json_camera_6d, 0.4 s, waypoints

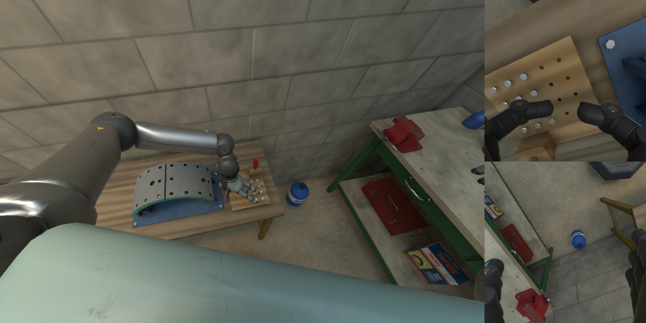R 536 44 321, 0 56 83, -98 -14 10, 126, tips 0 -75 145, 23 74 147, 0 74 147, -23 74 147. L -35 139 796, 7 56 83, -95 -21 21, 22, tips 0 21 129, 23 -103 129, 0 -19 131, -23 -103 129. Base. Head 10 56. Camera 1651, 0 -56 -83
{"right": {"position": [0.536, 0.044, 0.321], "rotation": [-0.173, 0.818, -0.549, -0.985, -0.143, 0.097], "gripper": 0.126, "thumb": [0.000, -0.075, 0.145], "index": [0.023, 0.074, 0.147], "middle": [0.000, 0.074, 0.147], "ring": [-0.023, 0.074, 0.147]}, "left": {"position": [-0.035, 0.139, 0.796], "rotation": [-0.290, 0.805, -0.518, -0.955, -0.206, 0.215], "gripper": 0.022, "thumb": [0.000, 0.021, 0.129], "index": [0.023, -0.103, 0.129], "middle": [0.000, -0.019, 0.131], "ring": [-0.023, -0.103, 0.129]}, "base": [0.000, 0.000, 0.000], "head": [0.174, 0.978]}

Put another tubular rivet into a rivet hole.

{"right": {"position": [0.538, 0.044, 0.321], "rotation": [-0.173, 0.818, -0.549, -0.985, -0.144, 0.097], "gripper": 0.126, "thumb": [0.000, -0.075, 0.145], "index": [0.023, 0.074, 0.147], "middle": [0.000, 0.074, 0.147], "ring": [-0.023, 0.074, 0.147]}, "left": {"position": [0.039, 0.185, 0.844], "rotation": [-0.330, 0.788, -0.520, -0.944, -0.273, 0.185], "gripper": 0.022, "thumb": [0.000, 0.020, 0.129], "index": [0.023, -0.103, 0.129], "middle": [0.000, -0.019, 0.131], "ring": [-0.023, -0.103, 0.129]}, "base": [0.000, 0.000, 0.000], "head": [0.172, 0.978]}
